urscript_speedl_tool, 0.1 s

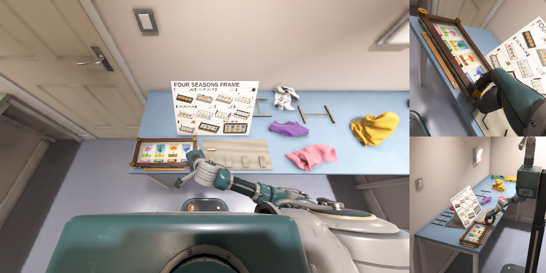R -56 662 197, 0 100 1, -46 -1 89, 15, tips 16 34 123, 23 63 124, 5 66 124, -10 40 62, -21 40 55. Base. Head 0 62. Camera 1495, 0 88 47, 100 0 0

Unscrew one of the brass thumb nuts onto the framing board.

speedl(in_tool([-0.003, 0.004, 0.005, 0.00, -0.01, -1.96]), a=5)
rq_move(253)
set_thumb([0.004, 0.030, -0.014])
set_index([0.000, 0.000, 0.000])
set_middle([-0.002, -0.010, -0.002])
set_ring([0.000, 0.000, 0.000])
set_little([0.000, 0.000, 0.000])
set_base([0.000, 0.000, 0.00])
set_head([0.00, 0.00])
